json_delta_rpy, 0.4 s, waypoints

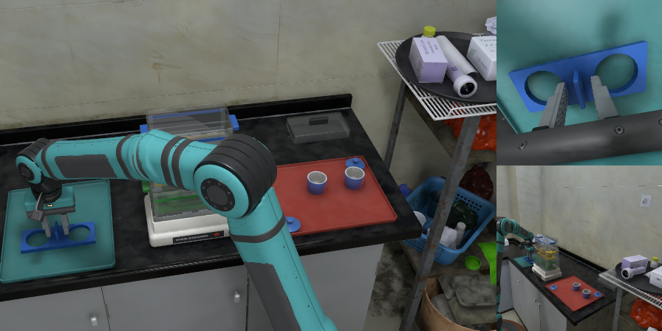R 317 711 768, 0 0 -100, -39 92 1, 32. Base. Camera -653 77 1893, 75 12 -65, 18 -98 2

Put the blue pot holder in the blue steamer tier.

{"arm": {"position": {"x": 0.0, "y": 0.0, "z": -0.7}, "rotation": {"roll": 0.1, "pitch": -0.1, "yaw": -0.6}, "grip": 0.00}, "base": {"forward": -0.3, "left": -0.1, "turn_left": -0.1}}
